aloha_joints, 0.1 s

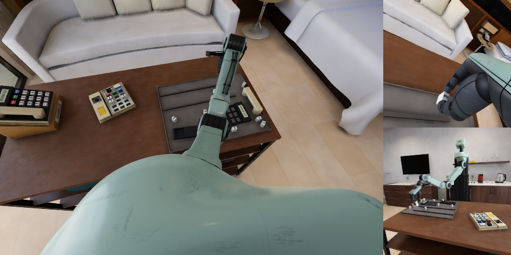R joints 37 45 71 8 -79 -9, 713 -416 906, 3 2 -100, 89 -45 2, 7, tips 19 39 148, 21 74 150, 8 54 76, -14 52 68. Torso joints 563. Base. Head -20 60. Camera 92 -23 1526, 46 -17 -87, -35 -94 0
[0.646, 0.782, 1.245, 0.138, -1.378, -0.153, 0.06, 0.019, 0.039, 0.148, 0.021, 0.074, 0.150, 0.008, 0.054, 0.076, -0.014, 0.052, 0.068, 0.563, 0.000, 0.000, 0.000, -0.353, 1.055]

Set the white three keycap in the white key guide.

[0.543, 0.726, 1.360, 0.039, -1.455, 0.047, 0.00, 0.021, 0.051, 0.145, 0.023, 0.063, 0.146, 0.008, 0.054, 0.076, -0.014, 0.052, 0.068, 0.563, 0.000, 0.000, 0.000, -0.353, 1.055]
